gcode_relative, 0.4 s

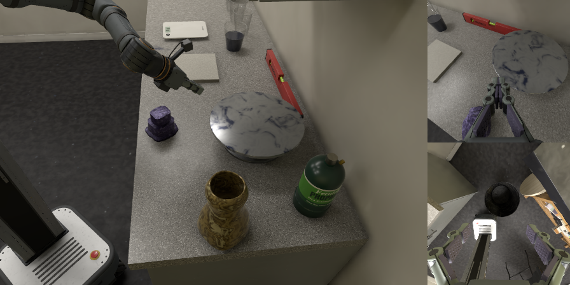R 640 -216 231, 0 0 -100, 0 -100 0, 106. L 430 537 190, 21 68 -71, 95 -30 0, 0. Camera 906 -12 735, -41 55 -73, 79 62 3

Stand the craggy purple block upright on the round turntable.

T1 G91 G1 X0.3 Y0.2 Z-0.1 A0.0 B0.0 C0.0 S106.0
T2 G91 G1 X-50.8 Y-56.2 Z-26.9 A0.1 B-0.1 C2.9 S49.7
